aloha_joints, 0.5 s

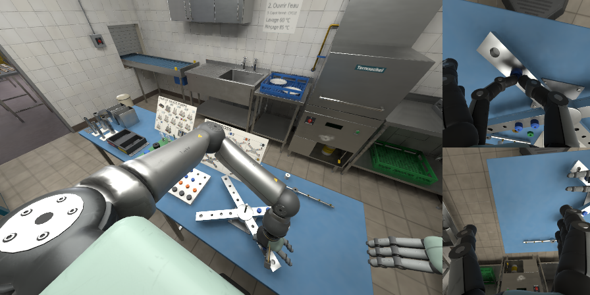R joints 139 62 -133 131 -78 17 62, 397 -324 335, 0 0 -100, 0 100 0, 126, tips 0 -75 145, 23 74 147, 0 74 147, -23 74 147. L joints 79 8 -111 108 -67 -18 104, 352 -34 93, 0 -8 -100, -11 99 -8, 0, tips 0 12 143, 23 -91 138, 0 -5 143, -23 -91 138. Torso joints 914. Base. Head 30 43. Camera 126 40 786, 63 37 -69, 50 -86 0
[1.379, 0.132, -1.930, 1.877, -1.176, -0.314, 1.814, 0.00, 0.000, 0.012, 0.143, 0.023, -0.091, 0.138, 0.000, -0.005, 0.143, -0.023, -0.091, 0.138, 2.427, 1.086, -2.328, 2.292, -1.357, 0.291, 1.090, 1.00, 0.000, -0.075, 0.145, 0.023, 0.074, 0.147, 0.000, 0.074, 0.147, -0.023, 0.074, 0.147, 0.914, 0.000, 0.000, 0.000, 0.528, 0.757]

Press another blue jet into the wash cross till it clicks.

[1.544, 0.283, -1.918, 2.108, -1.199, -0.231, 1.923, 0.27, 0.000, 0.026, 0.145, 0.023, -0.102, 0.130, 0.000, -0.024, 0.147, -0.023, -0.102, 0.130, 2.429, 1.083, -2.326, 2.295, -1.357, 0.294, 1.096, 1.00, 0.000, -0.075, 0.145, 0.023, 0.074, 0.147, 0.000, 0.074, 0.147, -0.023, 0.074, 0.147, 0.914, 0.000, 0.000, 0.000, 0.528, 0.757]
